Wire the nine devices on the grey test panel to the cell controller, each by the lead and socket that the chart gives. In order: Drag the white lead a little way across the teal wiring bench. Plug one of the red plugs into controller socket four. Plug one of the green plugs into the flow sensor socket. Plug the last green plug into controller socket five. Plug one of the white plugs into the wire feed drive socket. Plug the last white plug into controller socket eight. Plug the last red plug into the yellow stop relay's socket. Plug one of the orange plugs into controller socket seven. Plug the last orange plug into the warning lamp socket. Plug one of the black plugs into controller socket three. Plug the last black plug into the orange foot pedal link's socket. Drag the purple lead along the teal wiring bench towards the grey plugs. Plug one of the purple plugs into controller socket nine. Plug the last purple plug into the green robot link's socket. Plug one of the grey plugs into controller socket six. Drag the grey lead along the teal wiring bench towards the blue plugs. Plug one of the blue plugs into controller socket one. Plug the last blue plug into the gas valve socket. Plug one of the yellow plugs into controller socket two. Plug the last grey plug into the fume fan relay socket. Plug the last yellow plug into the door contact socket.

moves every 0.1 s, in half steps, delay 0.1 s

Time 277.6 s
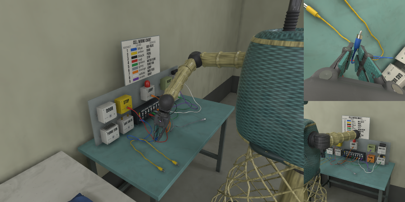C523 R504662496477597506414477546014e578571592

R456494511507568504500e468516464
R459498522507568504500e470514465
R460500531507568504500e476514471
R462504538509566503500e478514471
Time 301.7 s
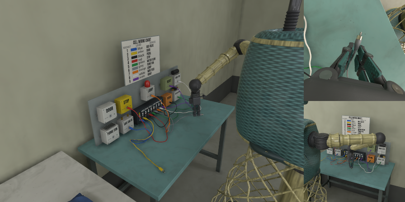C523 R578669579510600500493501400014e667557629

R426458444500568500500
R424458445500568500500e430496495
R424458445500566500500e435496493
R426460445500566500500e432494490
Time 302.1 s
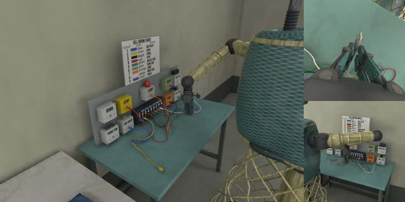C523 R562660567509600495445501417014e651556628

R424458445499568502500e432490488
R423458447499568502500e434490484
R423458447500568500500e432488483
R426460444498568499500e429492478
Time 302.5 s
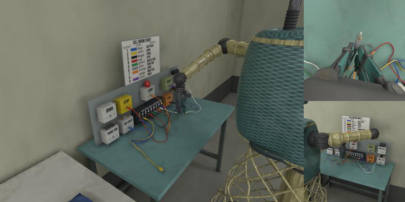C523 R545651555504600492411500454014e636553625

R423454447500568500500e429484478
R426462445500566500500e429488474
R424458445499566502500e431482473
R426462444500568500500e432486471
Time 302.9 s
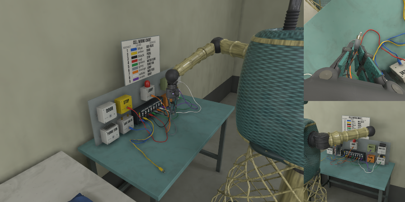C523 R527642542500599490400501508014e616550618

R423454447502568501500e427476465
R426462445500568500500e427478461
R424462443499568502500e431476460
R428470438499568502500e427484454
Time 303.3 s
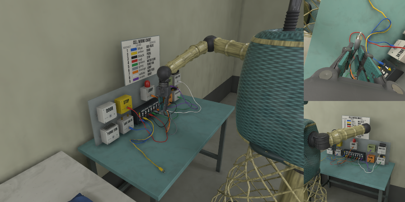C523 R513634531496599491414501551014e604546612

R434484433502568501500e422490449
R434508438502568501500e422498444
R434528446501566503500e429510447
R434550463499566502500e435526449
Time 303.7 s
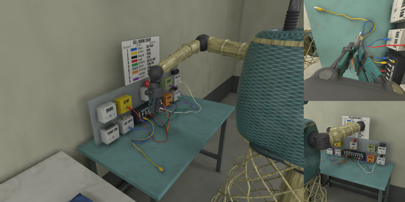C523 R498631518491600495450500586014e588544601

R434564476499568502500e441534451
R432572481499568502500e443540449
R430574481501568503500e443550445
R430572481502568501500e444550441
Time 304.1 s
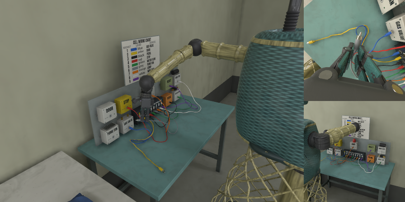C523 R483643511490599499497500600013e574551590

R432574483502566501500
R426576488501560503500e450556435
R419576496501552503500e457560435
R420572507501536503500e462560437
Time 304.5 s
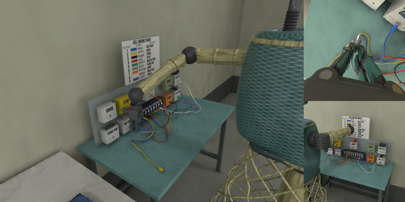C523 R468659507491599505544500590013e562562576

R423566514501520503500e469556441
R432554519e474548447
R444546521501502503500e481540456
R460530518e486528468
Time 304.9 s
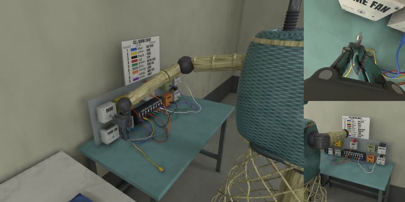C523 R451673509492600506560500580013e554574562

R477520513
R489508507
R497502503
hold
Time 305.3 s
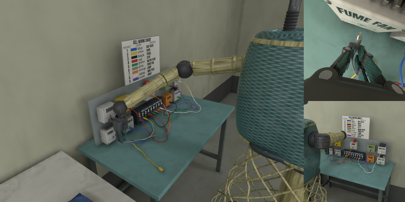C523 R445677512492599507560500580013e552578557

hold
hold
hold
R502500501
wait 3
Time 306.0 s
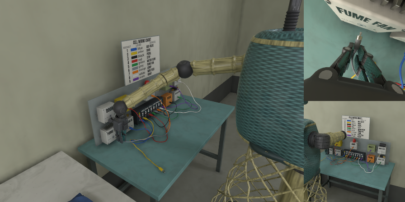C523 R445677512491599507560500580013e552578557

R491500503499502497500
R484502505495502496500
R483502507495502496500
R485502508
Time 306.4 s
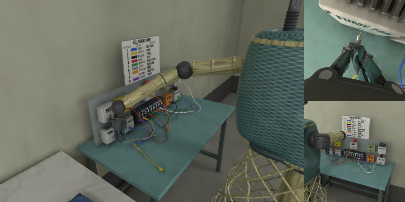C523 R443678513494600504561500579013e552580555

R486500510
R485500512
R485500512
R485500512502500501500
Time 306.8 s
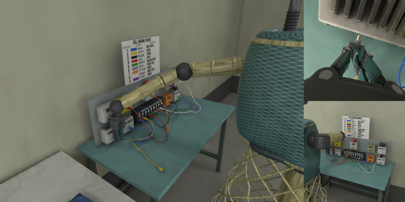C523 R441678514495600504561500579013e550581552

R485500512
R491500508
R497500503
R502500501
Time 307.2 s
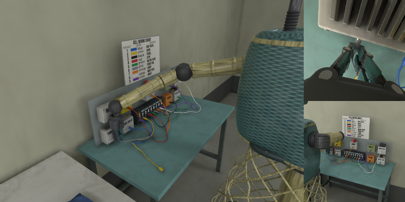C523 R440678515495600504561500579013e550581550

hold
R502498501
Re503508503
hold
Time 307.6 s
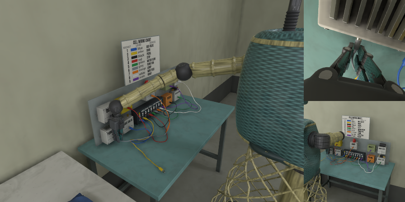C523 R440678515494600504561500579013e550581551

hold
R502498501500502500510
hold
R500498500500500500500
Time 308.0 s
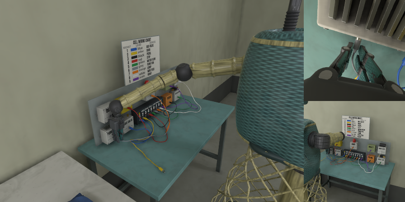C523 R440678515494600504561500579024e551582552

hold
hold
hold
hold
R503490499
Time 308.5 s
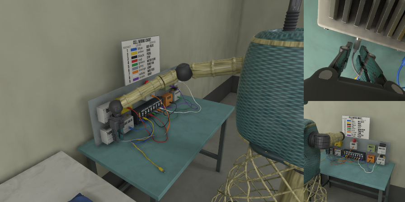C523 R440678515494600504561500579023e551582552

R503478497
R511458491
R524446479500500500505
R551448456e514458541
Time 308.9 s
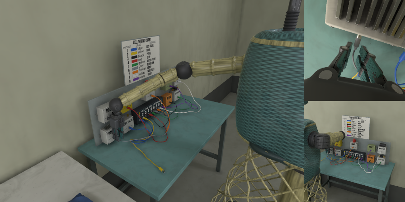C523 R441673514494600504561500579023e551578554

R575460434501496498507e518462542
R586468426501482498500e515464537
R584474425499464497500e513470530
R566484442499446497500e513482523
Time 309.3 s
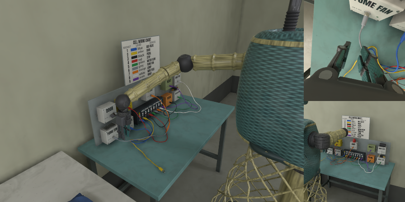C523 R457663499493600505553500584031e555567564

R548494459498436499500e508492515
R536500468498432499500e508496513
R536502468498432499500e508500513
R534498467500432500500e507498511
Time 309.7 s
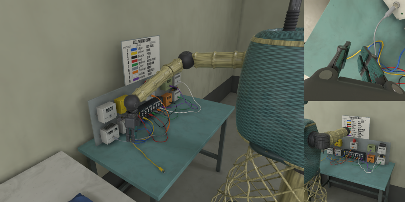C523 R468662491492600501509500600031e557565567

R536500468500432500500e503500505
R534498469500434500500e506498508
R534500469498434499500e503500505
R534500469498432499500e501502503
